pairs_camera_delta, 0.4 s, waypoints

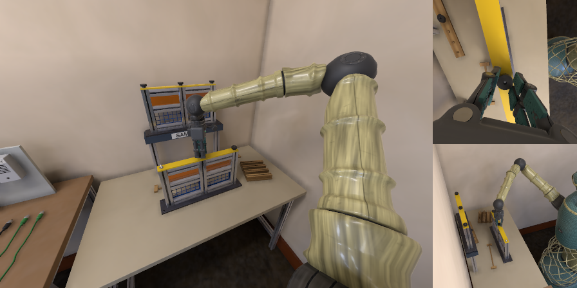R -77 42 709, 2 87 50, -8 50 -86, 28. Base. Head -31 30. Camera 679, 0 -87 -50

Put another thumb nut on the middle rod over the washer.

position x=+0 y=+3 z=+2 rotation rx=+0.1 ry=+30.9 rz=+17.5 grip=-8
